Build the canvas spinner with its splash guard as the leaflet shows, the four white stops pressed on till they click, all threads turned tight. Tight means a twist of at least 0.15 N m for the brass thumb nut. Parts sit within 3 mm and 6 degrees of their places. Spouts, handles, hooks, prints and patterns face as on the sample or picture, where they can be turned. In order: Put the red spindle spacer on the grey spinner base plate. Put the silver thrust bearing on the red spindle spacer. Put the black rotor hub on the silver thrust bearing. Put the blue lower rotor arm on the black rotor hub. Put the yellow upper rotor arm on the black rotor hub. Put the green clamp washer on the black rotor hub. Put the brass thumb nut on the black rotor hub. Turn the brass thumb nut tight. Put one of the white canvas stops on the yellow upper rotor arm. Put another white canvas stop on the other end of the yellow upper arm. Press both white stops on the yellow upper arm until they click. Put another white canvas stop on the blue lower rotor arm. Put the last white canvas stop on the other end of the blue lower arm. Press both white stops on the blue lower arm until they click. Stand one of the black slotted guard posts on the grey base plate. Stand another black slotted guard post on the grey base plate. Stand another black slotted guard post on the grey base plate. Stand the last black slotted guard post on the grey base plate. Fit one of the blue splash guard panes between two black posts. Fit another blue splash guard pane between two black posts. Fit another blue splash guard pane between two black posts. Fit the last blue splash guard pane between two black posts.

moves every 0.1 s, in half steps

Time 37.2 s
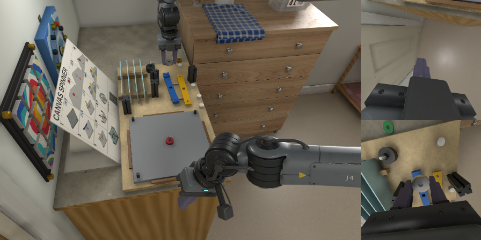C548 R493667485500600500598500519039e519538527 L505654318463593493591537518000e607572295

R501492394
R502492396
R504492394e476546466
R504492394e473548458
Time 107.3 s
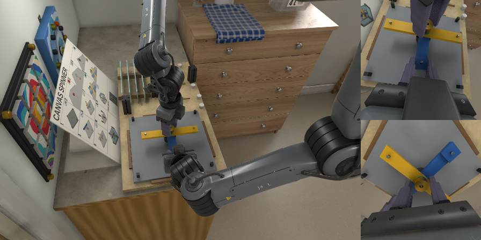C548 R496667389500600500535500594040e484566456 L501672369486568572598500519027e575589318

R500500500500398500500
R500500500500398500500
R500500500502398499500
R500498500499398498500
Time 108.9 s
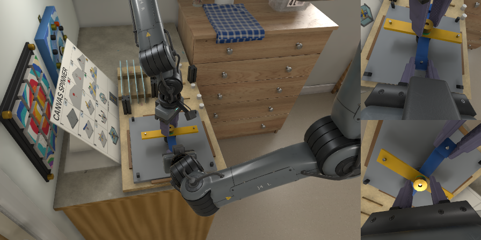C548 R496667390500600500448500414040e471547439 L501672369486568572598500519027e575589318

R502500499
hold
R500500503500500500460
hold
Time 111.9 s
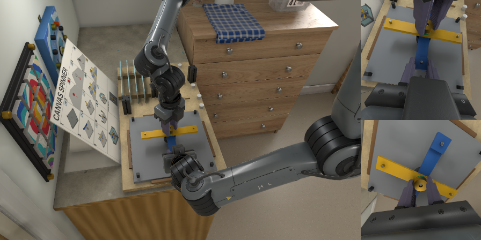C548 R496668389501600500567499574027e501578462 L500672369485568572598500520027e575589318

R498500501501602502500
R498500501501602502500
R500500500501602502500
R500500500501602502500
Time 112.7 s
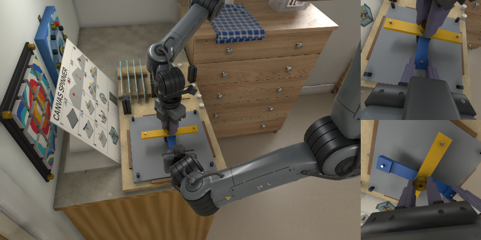C548 R496668390500600500567500426027e527588463 L501672369486568572598500519027e575589318

R500500500501580502500
R500500500501556502500
R500500500500530500500
hold
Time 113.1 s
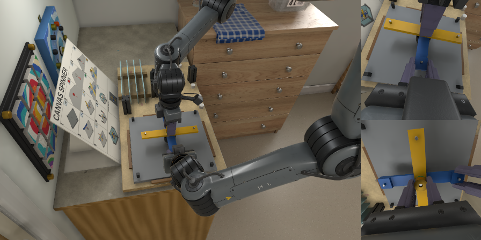C548 R496668390500600500527500404027e535589463 L501672369486568572598500519027e575589318

hold
R500500500500500500513
hold
hold
hold
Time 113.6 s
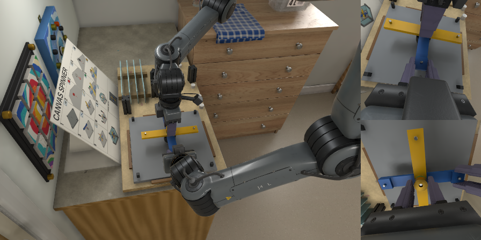C548 R496668390500600500527500404034e535589463 L501672369486568572598500519027e575589318

hold
hold
R502500499500496500500
R502500499500478500500
R500500500500454500500
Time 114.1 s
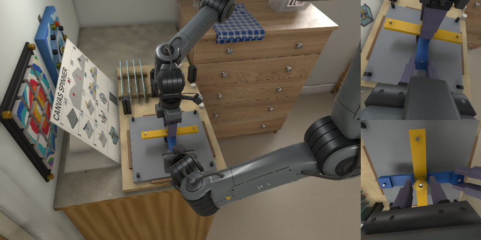C548 R496668390500600500534500406040e534589463 L501672369486568572598500519027e575589318

R499500498500428500500
R499500498500408497500e441490500
R498500501500400497500
R498500501500398500500
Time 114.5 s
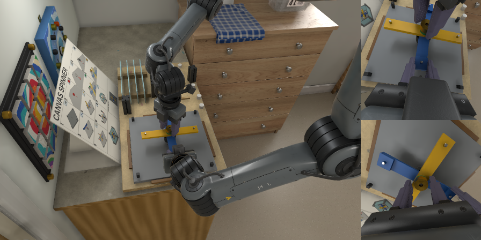C548 R496668389500600500578500438040e522587463 L501672369486568572598500519027e575589318

R503500500500398500500
R500500500500398497500
R502500499500398497500
R500500500499400498500
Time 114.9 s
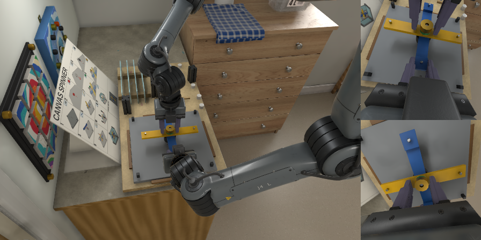C548 R496668389500600500598500522040e509582463 L501672369486568572598500519027e575589318

R500500500499400498500
R500500500500398500500
R500500500500398500500
R500500500499400498500
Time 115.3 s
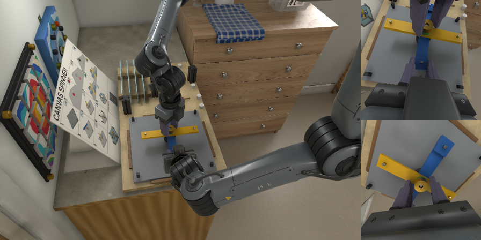C548 R496668390500600500562500578040e498576462 L501672369486568572598500519027e575589318

R499500498499398498500
R502500499500398500500
R502498499500398500500
R502498499499398498500
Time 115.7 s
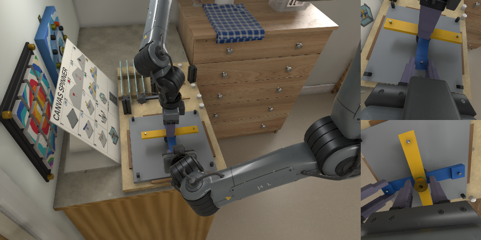C548 R496668390500600500479500598040e489570459 L501672369486568572598500519027e575589318

R500500500500398497500
R500500500500398500500
R499500498500398500500
R500500500500398500500
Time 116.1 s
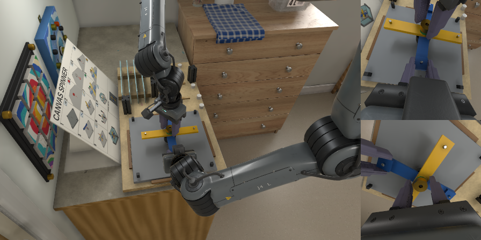C548 R496668390500600501416500554040e481563454 L501672369486568572598500519027e575589318

R500500500499398498500
R500500500500398497500
R500500500500398500500
R502498499500398500500
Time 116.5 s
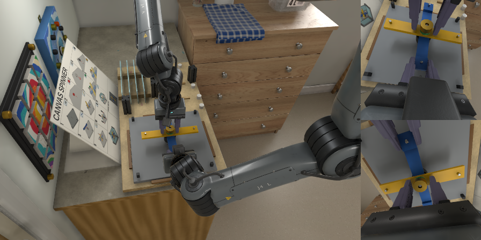C548 R496668390500600501402500479040e476555447 L501672369486568572598500519027e575589318

R500498500499398498500
R499500498499402498500
R500500500500420500500
R502500499500444500500
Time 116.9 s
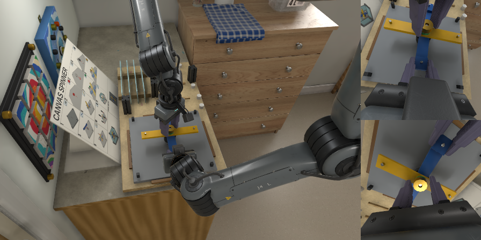C548 R496668390500600500440500420040e472548440 L501672369486568572598500519027e575589318

R500500500502470499500
R500500500
hold
R500500500500502500460
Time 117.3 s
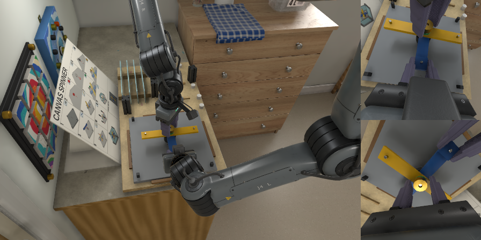C548 R496668390500600501451501413040e471547438 L501672369486568572598500519027e575589318

R500500500
hold
hold
hold
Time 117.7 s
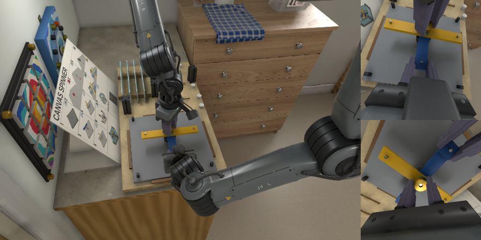C548 R496668390500600501451501413027e471547438 L501672369486568572598500519027e575589318

hold
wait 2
R499500498500520500500
R499500498498546501500
R500500500498574501500
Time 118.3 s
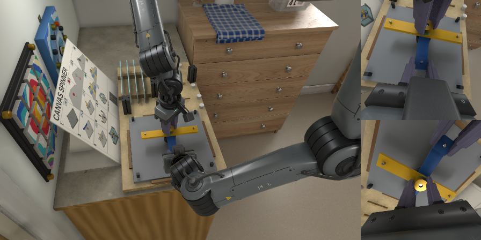C548 R496668390500600501432501427027e472549440 L500672369486568572598500519027e575589318

R500500497500592500500
R499500498500600500500
R499500498500602503500
R499500498500602503500
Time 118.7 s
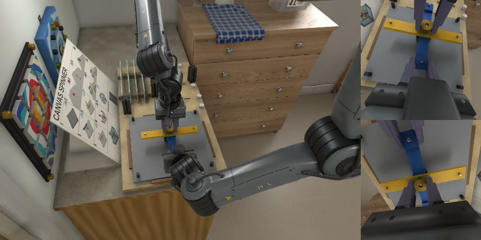C548 R496668390500600501400500495027e476556448 L500672369486568572598500519027e575589318

R499500498498602501500
R499500498498602501500
R499500498501604502500
R499500498501604502500
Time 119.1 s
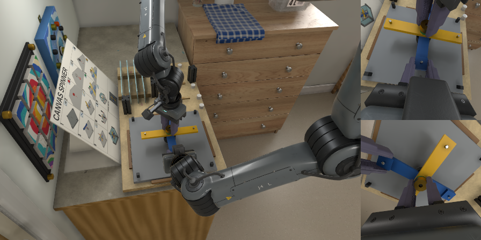C548 R496668390501600501420500560027e482564454 L500672369485568572598500520027e575589318

R499500498501602502500
R499500498498602501500
R499500498500602503500
R497500500501602502500
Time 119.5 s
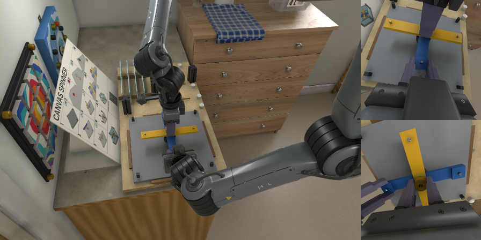C548 R496668390501600501495500600027e490570459 L500672369485568572598500520027e575589318

R497500500500602500500
R497500500501602502500
R498500501501602502500
R497500500501602502500
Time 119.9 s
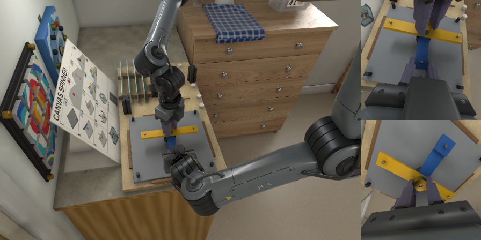C548 R496668389501600500560499580027e499577462 L500672369485568572598500520027e575589318

R498500501501602502500
R500500500501602502500
R500500500501602502500
R500500500501602502500
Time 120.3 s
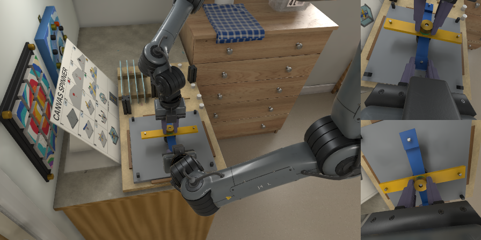C548 R496668390500600500599500514027e510583464 L500672369486568572598500519027e575589318

R500500500501602502500
R498500501500602500500
R500500500500602500500e557518497
R500500500501602502500
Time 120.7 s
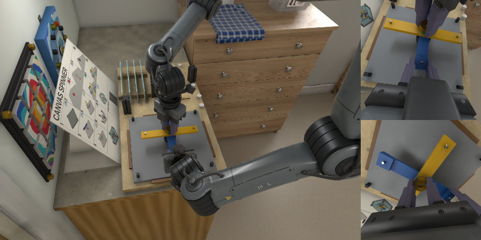C548 R496668390500600500574500432027e524587464 L500672369486568572598500519027e575589318

R500500500501598502500
R500500500500580500500
R500500500500556500500
R500500500500530500500
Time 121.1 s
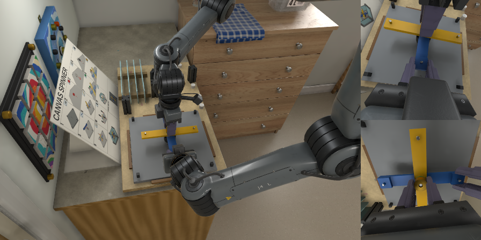C548 R496668390500600500531500405027e534589463 L501672369486568572598500519027e575589318

hold
hold
R500500500500498500513
hold
hold
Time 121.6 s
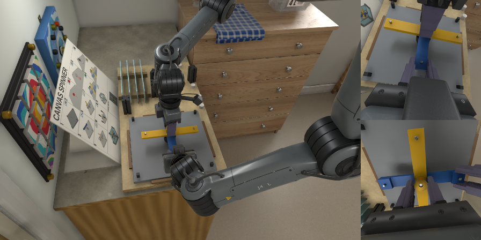C548 R496668390500600500527500404039e535589463 L501672369486568572598500519027e575589318

hold
R502500499500496500500
R502500499500478500500
R502500499500456500500
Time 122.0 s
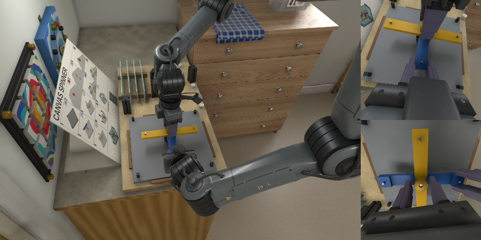C548 R496668390500600500534500406040e534589463 L501672369486568572598500519027e575589318

R499500498500430500500
R499500498499408498500e440488501
R498500501500400497500
R500500500502398499500
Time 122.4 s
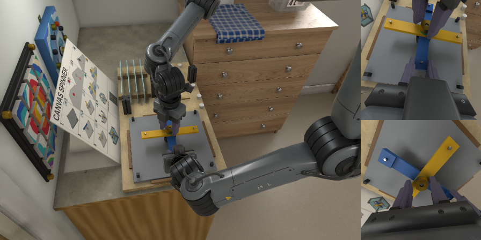C548 R496668390500600500589500454040e522587464 L501672369486568572598500519027e575589318

R502500499500398500500
R500500500499398498500
R500500500500398497500
R500500500500398497500
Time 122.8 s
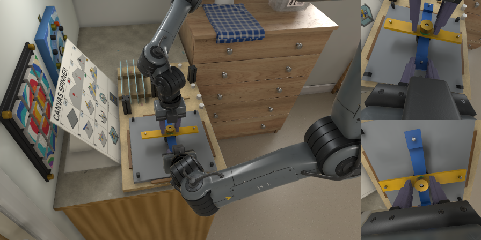C548 R496668389500600500595500531040e508582463 L501672369486568572598500519027e575589318

R500500500499400498500
R500500500500400500500
R502500499500398500500
R502500499499398498500
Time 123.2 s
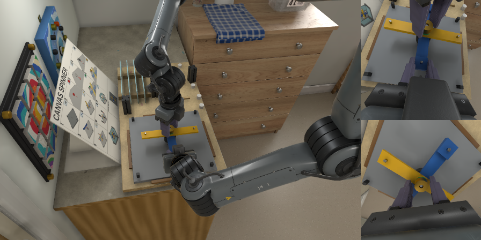C548 R496668390500600500546499589040e498576462 L501672369486568572598500519027e575589318

R500500500499398498500
R500500500499398498500
R502498499500398500500
R502498499500398500500
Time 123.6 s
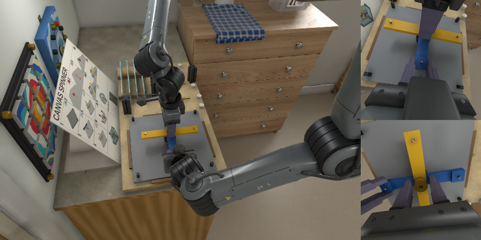C548 R496668390500600500479500598040e489570459 L501672369486568572598500519027e575589318

R500500500499398498500
R499500498499398498500
R500500500500398500500
R500500500500398500500
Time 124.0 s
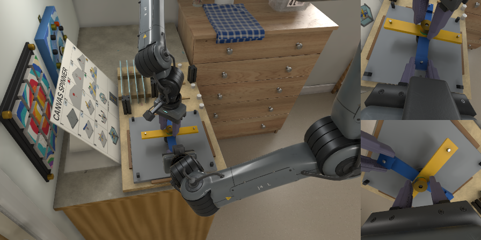C548 R496668390500600501411500546040e481563454 L501672369486568572598500519027e575589318

R500500500502398499500
R500500497502398499500
R500500500499398498500
R501498502499398498500
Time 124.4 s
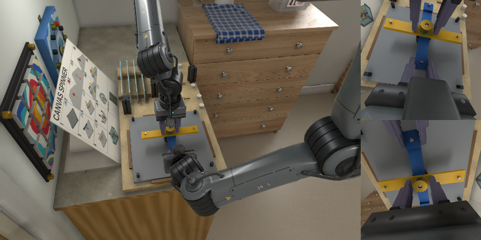C548 R496668390500600501405500470040e475555447 L501672369486568572598500519027e575589318

R500498500499398498500
R499500498500402500500
R500500500500420500500
R502500499500442500500
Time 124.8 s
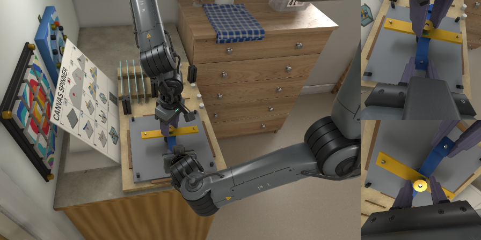C548 R496668390500600501444500417040e472548439 L501672369486568572598500519027e575589318

R500500500500470500500
hold
hold
R500500500502500499460
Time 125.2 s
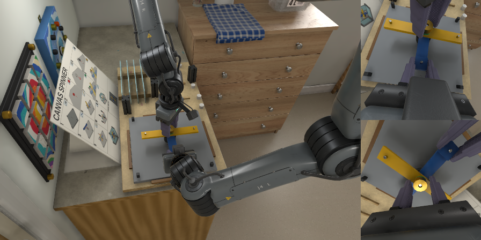C548 R496668390500600501451500413040e471547438 L501672369486568572598500519027e575589318

hold
R500500500
hold
hold
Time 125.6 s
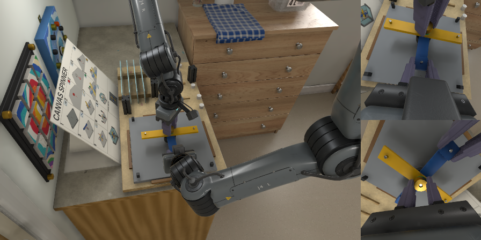C548 R496668390500600501451501413027e471547438 L501672369486568572598500519027e575589318

hold
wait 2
R500500500498522501500
R500500500498548501500
R499500498500572500500
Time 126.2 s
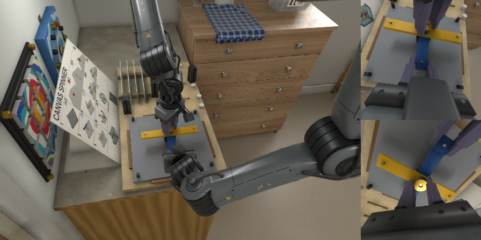C548 R496668390500600501431501427027e472549440 L501672369486568572598500519027e575589318

R499500498500592500500
R499500498498602501500
R499500498498602501500
R499500498500602500500
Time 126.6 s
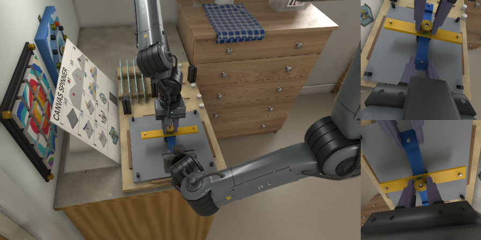C548 R496668390501600501400501495027e476556448 L500672369486568572598500519027e575589318

R499500498501602502500
R499500498500602503500
R499500498500602503500
R499500498500602500500
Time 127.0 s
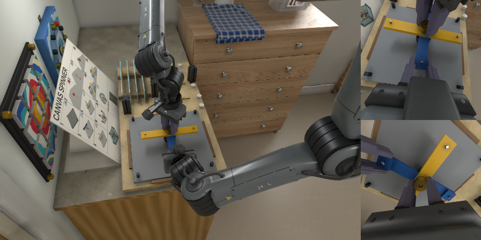C548 R496668390501600501426500567027e482563454 L500672369485568572598500520027e575589318

R499500498500602500500
R499500498500602503500
R499500498501602502500
R497500500501604502500
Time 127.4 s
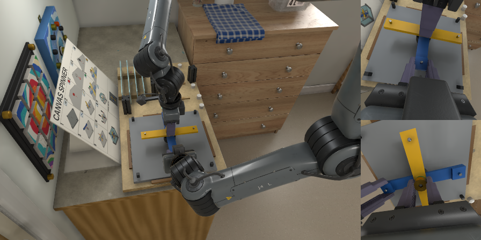C548 R496668390501600500495500600027e490570459 L500672369485568572598500520027e575589318

R497500500501602502500
R497502500501602502500
R497502500501602502500
R498500501501602502500
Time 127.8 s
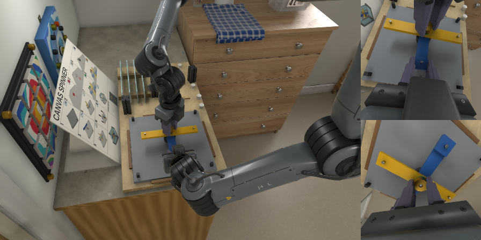C548 R496668389501600500567500574027e499577462 L500672369485567572598500520027e575589318

R498500501501602502500
R498502501501602502500
R500502500501602502500e547522501
R500500500502602499500
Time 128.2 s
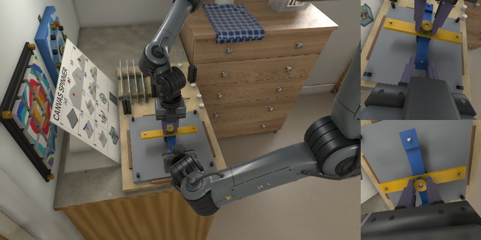C548 R496668390500600500600500505027e509582464 L500672369486568572598500520027e575589318

R500500500502602499500
R500502500501602502500
R500502500500602500500
R500500500500602500500
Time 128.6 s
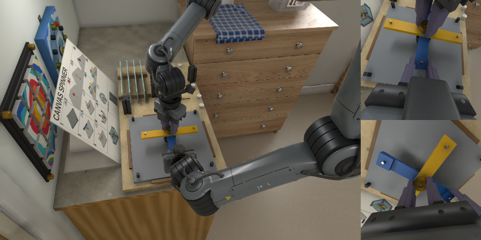C548 R496668390500600500580500440027e523587464 L500672369486568572598500519027e575589318

R500500500500598500500
R500500500500580500500
R500500500502558499500
R500500500502532499500
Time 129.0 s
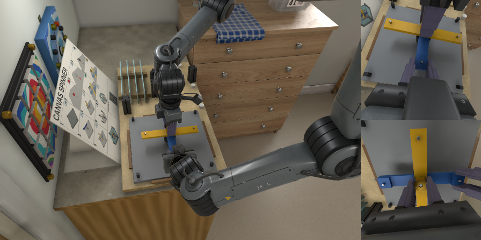C548 R496668390500600500529500404027e534589463 L501672369486568572598500519027e575589318

hold
hold
R500500500500500500513
hold
hold
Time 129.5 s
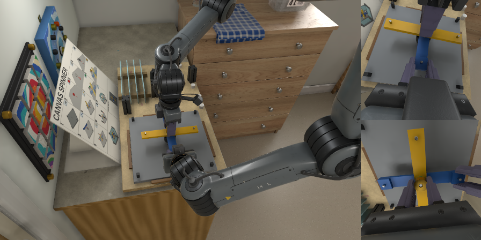C548 R496668390500600500527500404027e535589463 L501672369486568572598500519027e575589318

hold
hold
hold
R502500499500496500500
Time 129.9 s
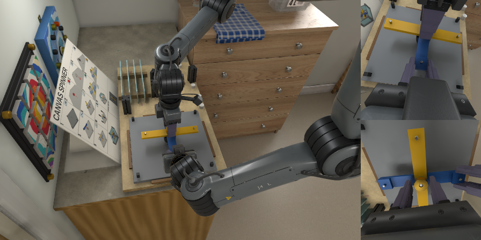C548 R496668390500600500528500404040e535589463 L501672369486568572598500519027e575589318

R502500499500478500500
R499500498500456500500e468496500
R499500498500430500500
R500500500500408500500
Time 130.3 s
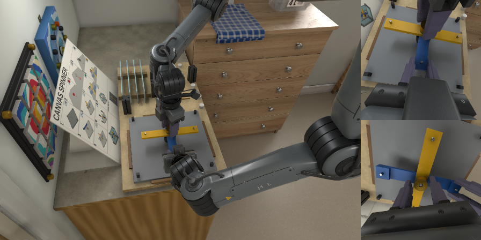C548 R496668389499600500557501418040e528588463 L501672369486568572598500519027e575589318

R500500500500400497500
R500500500500398497500
R500500500499398498500
R501502502500402500500
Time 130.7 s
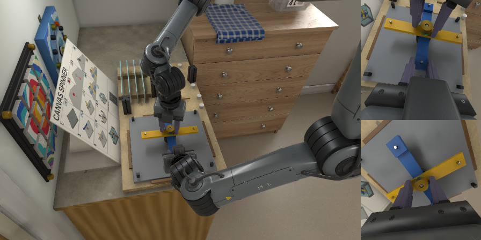C548 R496668390500600500600500491040e515585464 L501672369486568572598500519027e575589318

R500500500500420500500
R500500500500444497500
R500500500500470497500
hold
